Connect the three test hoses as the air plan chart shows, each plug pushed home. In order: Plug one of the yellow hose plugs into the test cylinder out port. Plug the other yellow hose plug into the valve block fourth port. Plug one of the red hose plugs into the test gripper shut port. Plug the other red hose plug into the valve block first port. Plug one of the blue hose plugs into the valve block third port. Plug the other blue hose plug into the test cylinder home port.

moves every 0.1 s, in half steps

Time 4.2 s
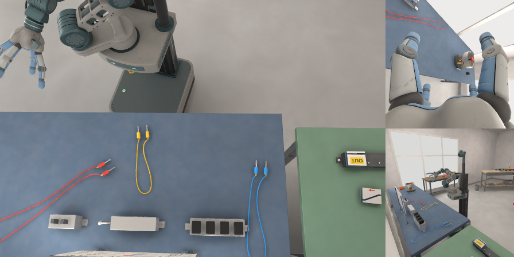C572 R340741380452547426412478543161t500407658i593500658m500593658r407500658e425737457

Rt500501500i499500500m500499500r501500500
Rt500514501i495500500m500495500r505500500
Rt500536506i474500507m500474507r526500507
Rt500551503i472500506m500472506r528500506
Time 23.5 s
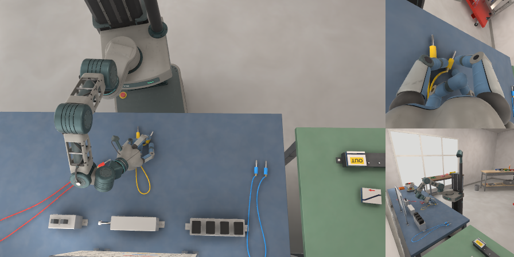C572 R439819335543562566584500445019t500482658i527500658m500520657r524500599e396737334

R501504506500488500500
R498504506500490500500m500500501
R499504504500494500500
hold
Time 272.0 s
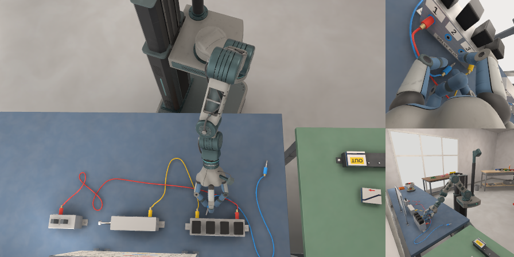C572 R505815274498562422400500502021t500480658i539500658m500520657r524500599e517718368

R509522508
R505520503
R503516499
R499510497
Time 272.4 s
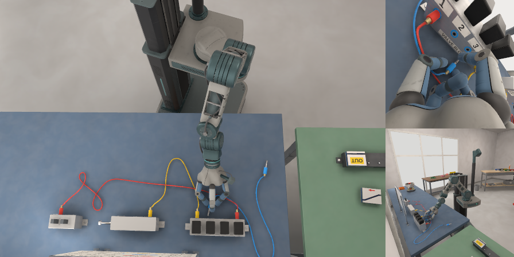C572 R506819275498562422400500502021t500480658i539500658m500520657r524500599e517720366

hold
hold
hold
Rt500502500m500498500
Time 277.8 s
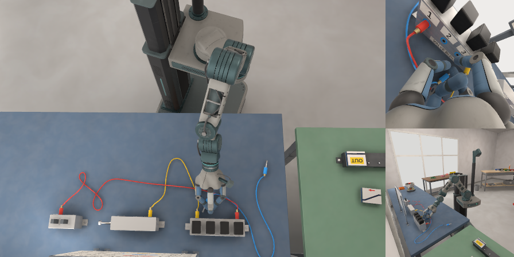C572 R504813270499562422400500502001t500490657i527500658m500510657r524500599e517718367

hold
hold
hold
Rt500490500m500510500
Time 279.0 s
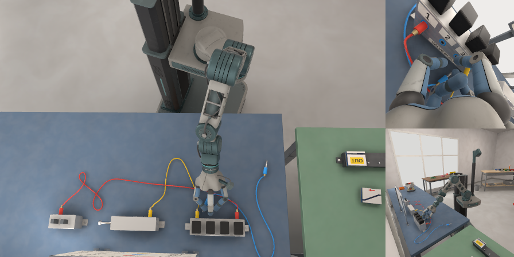C572 R504813269498562422400500502021t500480657i527500658m500520658r524500599e517718366

R502498508503506499500
R504498519504514498500
R507496532506522499500
R510496538506526499500
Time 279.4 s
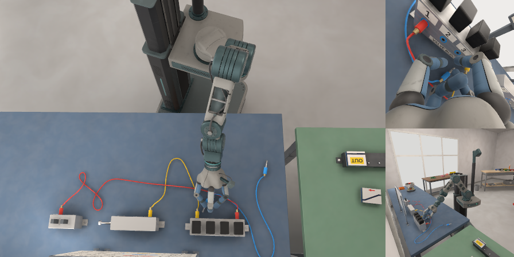C572 R505812273492564424401501511021t500480657i527500658m500520658r524500599e522717369

R511496541507528500500
R508496542507528500500
R506494541507528500500
R507496539506526499500
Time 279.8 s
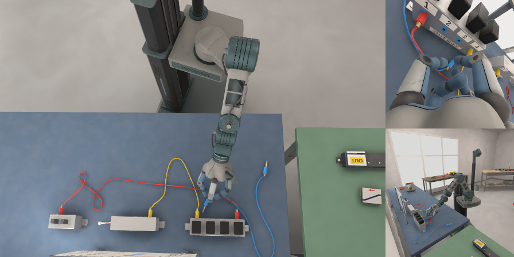C572 R506811282478568430405501530021t500480657i527500658m500520658r524500599e531714375

R506496531506522499500
R504498522504516501500
R502498511503510499500
hold
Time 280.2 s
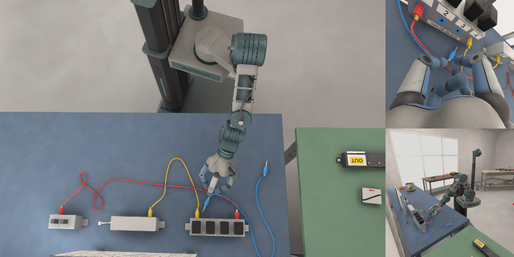C572 R507811287470570435409500542021t500480657i527500658m500520658r524500599e536714378

hold
hold
hold
R491508482495498504500
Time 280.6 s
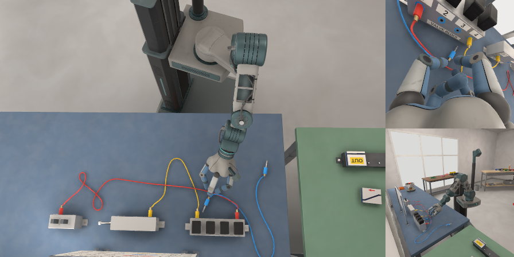C572 R507811287470570435409501542021t500480657i527500658m500520658r524500599e536714378

R481518463489498505500
R479524457488498507500
R483524462488500507500
R488522475491500503500
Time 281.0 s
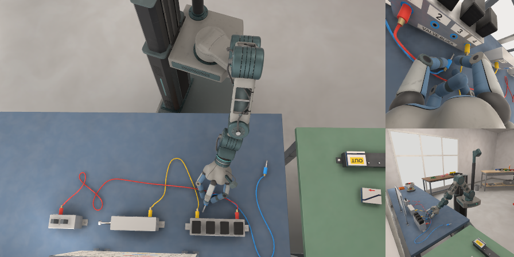C572 R503816278468563429409500542021t500480657i527500658m500520658r524500599e534719370

R495520487
R498520496
R501518498
R500512500
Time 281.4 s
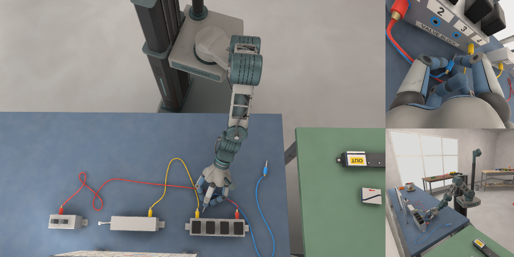C572 R502819277468562428409500541020t500480657i527500658m500519657r524500599e533722366

hold
Rt500499501
Rm500502501
hold
Rt500498501m500503502
Rm500504502
Rt500497501
R500506500t500508500i505500499m500495500
Rt500507501m500493499
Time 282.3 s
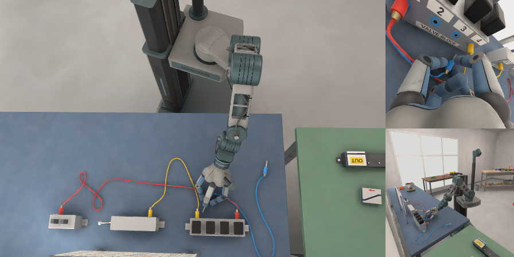C572 R502819277468561428409500541019t500481658i527500657m500519658r524500599e533722366

R500506500t500507501i506500500
Rt500507500i507500500
Rt500510498m500496499
Rt500510495i504500500m500495498
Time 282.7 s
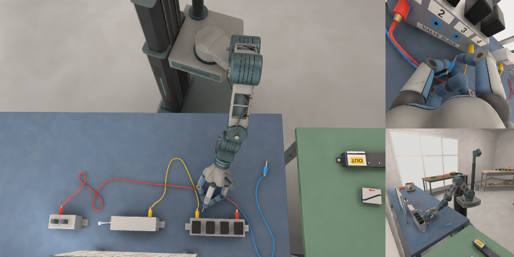C572 R502819277468561428409501541009t500488660i535500657m500516658r524500599e533722366

Rt500509494m500494498
Rt500502497
Rt500499498
Rt500498498
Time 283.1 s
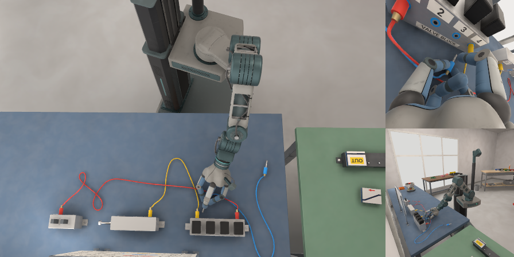C572 R502819277468561428409501541008t500488658i537500657m500515658r524500599e533722366

Rt500500497
Rt500503497
Rt500506498
Rt500509499
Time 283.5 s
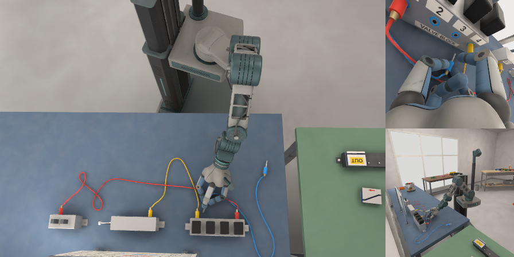C572 R502819277467561428409500541009t500486657i537500657m500514658r524500599e533722366

Rt500502500
R502504501t500501500m500497499
hold
R502502501
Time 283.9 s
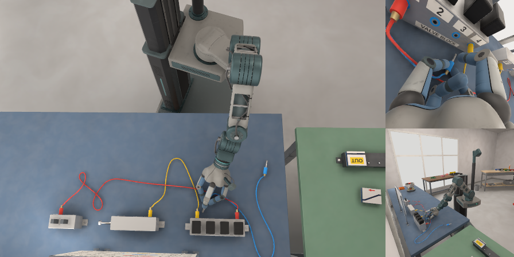C572 R502819277468561428409500541009t500486658i537500657m500514658r524500599e533722366

Rt500502499
R502500501
hold
R502498501
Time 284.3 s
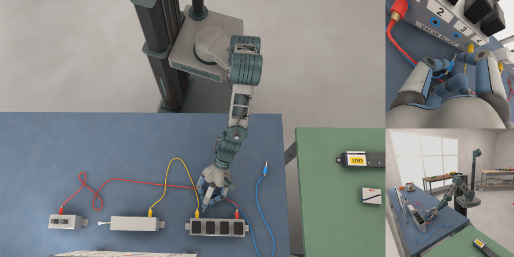C572 R502819277468562428409500541010t500486658i537500657m500515658r524500599e533722366

R500496500
R500494500
R500492500t500501499
R500486500
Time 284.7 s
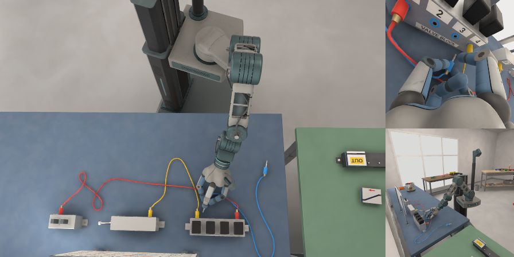C572 R502818277468562428409500541010t500486658i537500657m500515658r524500599e533721367

R500478500
R499466502
R499460502
R500472500
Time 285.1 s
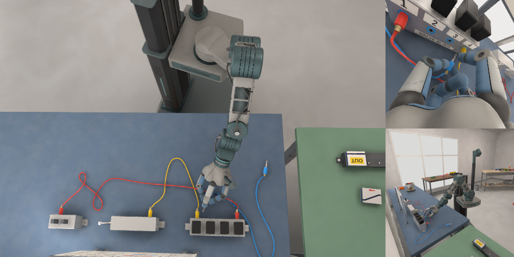C572 R502812277468562428409500541010t500486658i537500657m500514658r524500599e534718371

hold
hold
hold
R501500503500498500500
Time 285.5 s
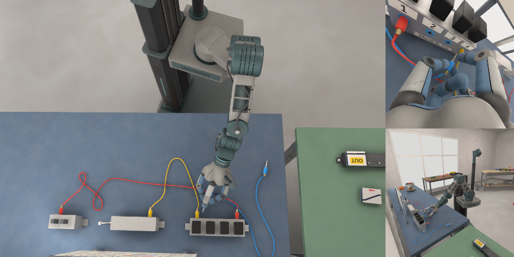C572 R502810277468562428409500541010t500486658i537500657m500514658r524500599e534718372

R502496508500490500500
R502494518500482500500
R503490528500472500500
R505490535500466500500
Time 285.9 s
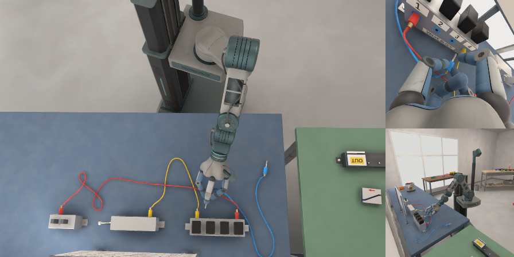C572 R503809282479562424404500527010t500485658i537500657m500514658r524500599e530714375

R506492526500462500500
R507498512500464500500
R501510484500474500500
R500518464
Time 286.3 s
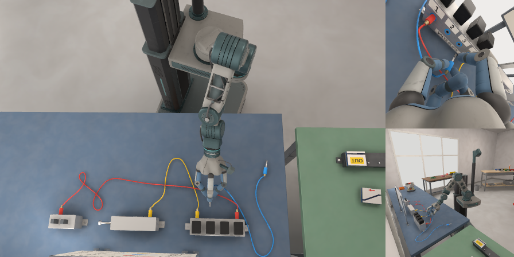C572 R504810282495562422400499506010t500485658i537500657m500514658r524500599e521713376

R503514471499496497500
R502504489
hold
hold
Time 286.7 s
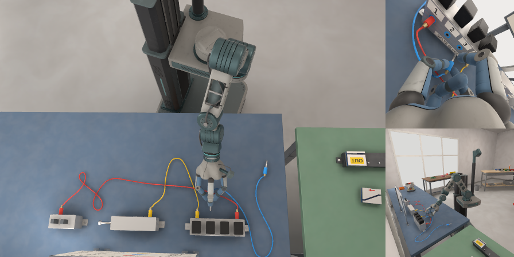C572 R505811279496562421400500505010t500485658i537500657m500514658r524500599e519714373

hold
R500500483500504500500
R499500466500508500500
R502500465
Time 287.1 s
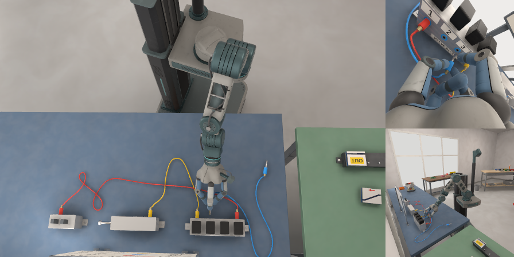C572 R504811274494562422400500508010t500485658i537500657m500514658r524500599e520716371

R500498476500504500500
R498498484
R500500486
R502500487
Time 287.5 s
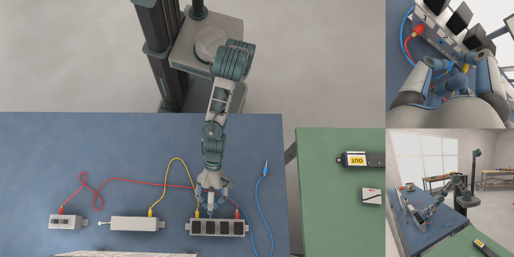C572 R504811271493562422400501510010t500485658i537500657m500514658r524500599e521717369

R499500487
hold
hold
R499504497
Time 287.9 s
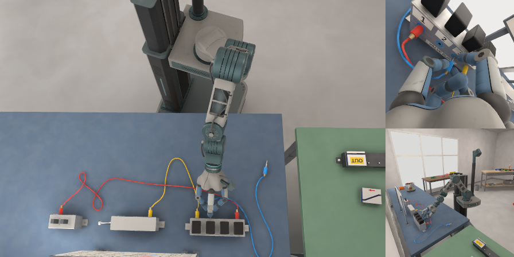C572 R504811269493562422400500510010t500486658i537500657m500514658r524500599e521718368

R501508496
R499508497
hold
hold
hold
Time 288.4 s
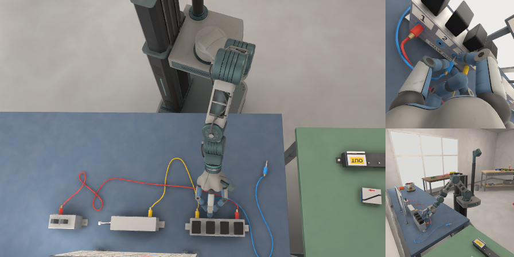C572 R504812269493562422400500510009t500486657i537500657m500514658r524500599e521718367

hold
R500502500502498501500
R500502500502496501500
R500504500500496500500
R499504502500496500500
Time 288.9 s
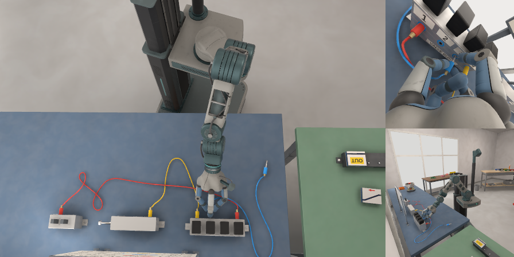C572 R504812269494562422400500508009t500486657i537500657m500514658r524500599e520718367

R499504502500494500500
R499504502501494498500
R499504502501494498500
R499506504
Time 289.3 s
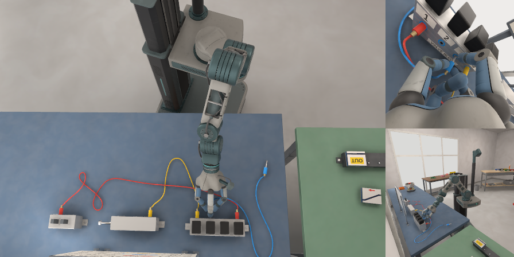C572 R504812269497562421400500504010t500486658i537500657m500514658r524500599e518718366

R499508509502498501500
R500508514502498501500
R499506519
R498502518
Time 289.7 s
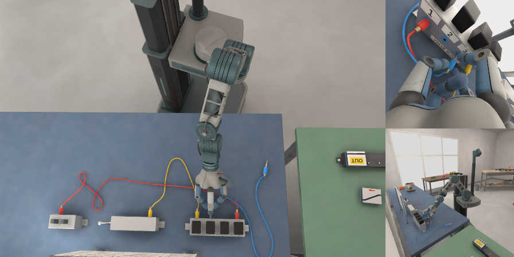C572 R504813271498562422400500502011t500485658i537500657m500514658r524500599e517718367

R500500510
hold
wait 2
Rt500502499
Rm500497499
